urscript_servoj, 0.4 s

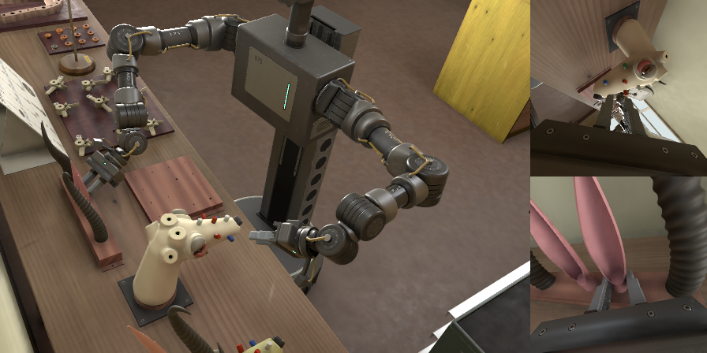R joints 95 16 -121 89 -30 -51 -35, 743 -110 56, 88 6 -46, 7 -100 0, 26. L joints 120 69 -117 82 -45 57 -2, 564 419 241, 26 -82 -51, 61 -27 74, 19. Torso joints 648. Base. Camera 1166 901 1162, -56 -46 -68, -72 68 13
servoj([1.6600, 0.2788, -2.1139, 1.5447, -0.5201, -0.8872, -0.6089]) # right
rq_move(195) # right
servoj([2.0925, 1.1978, -2.0432, 1.4228, -0.7905, 0.9972, -0.0419]) # left
rq_move(210) # left
set_torso([0.648])
set_base([0.000, 0.000, 0.0000])

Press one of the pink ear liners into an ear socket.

servoj([1.6944, 0.2826, -2.1011, 1.5693, -0.5726, -0.8774, -0.5711]) # right
rq_move(255) # right
servoj([2.0931, 1.1991, -2.0432, 1.4242, -0.7909, 0.9968, -0.0423]) # left
set_base([0.000, 0.000, -0.0002])
